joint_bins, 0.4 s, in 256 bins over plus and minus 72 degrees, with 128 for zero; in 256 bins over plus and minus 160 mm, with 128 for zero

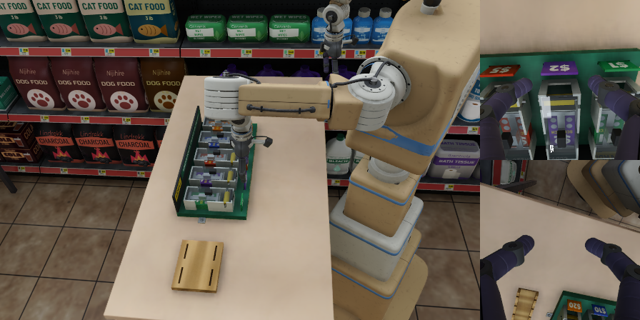R joints 102 25 -111 118 -70 2 47, 326 -189 177, 0 0 -100, -70 71 0, 54, tips 0 -36 146, 0 35 146. L joints 95 35 -125 104 -58 -3 97, 361 281 93, 0 0 -100, -50 86 0, 59, tips 0 38 146, 0 -37 147. Torso joints 638. Base. Camera -189 956 1051, 44 -53 -72, -80 -59 -6

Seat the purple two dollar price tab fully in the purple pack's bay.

128 128 128 128 128 128 128 109 128 128 128 128 128 128 122 126 127 122 132 125 125 120 128 128 128 128 128 128 128 128 128 128
